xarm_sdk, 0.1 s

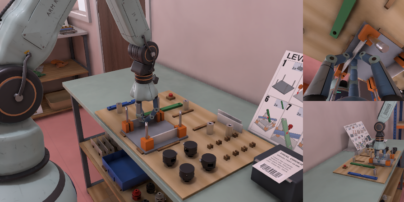R 402 14 45, 3 6 -100, -26 -96 -6, 2, tips 0 -11 147, 7 6 145, -6 5 146. Base. Camera -223 -582 517, 67 60 -42, 66 -75 -3
arm.set_servo_cartesian([402.0, 14.5, 44.7, -176.4, -0.5, -14.9])
arm.set_gripper_position(12)
arm.move_thumb(0.0, -10.7, 146.6)
arm.move_index(7.0, 5.6, 145.5)
arm.move_middle(-5.6, 5.0, 146.2)
base.move(0.0, 0.0, 0.0)

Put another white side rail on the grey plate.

arm.set_servo_cartesian([401.7, 14.6, 44.1, -176.4, -0.6, -14.9])
arm.set_gripper_position(0)
arm.move_thumb(0.0, -6.7, 144.6)
arm.move_index(4.0, 3.6, 143.5)
arm.move_middle(-2.6, 3.0, 144.2)
base.move(-0.1, 0.0, 0.0)
